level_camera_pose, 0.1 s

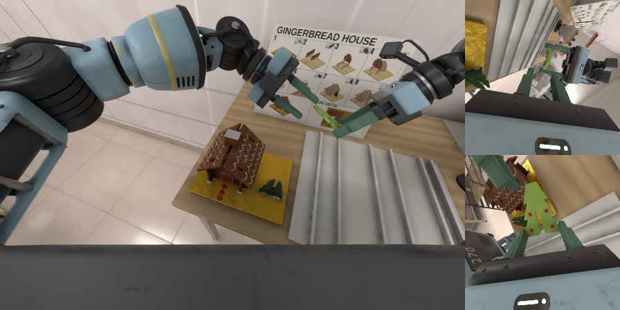R 252 255 262, -60 80 3, 55 39 74, 63. L 164 220 296, 81 44 -38, 50 -86 9, 34. Base. Head 0 54. Camera 432, 0 81 59, 100 0 0
R563564316440580503555539574063 L541555324581544462550414509034 B500500500 E500500

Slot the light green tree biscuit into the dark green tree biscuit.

R563564316440580503555539574053 L542555324582544462550414508034
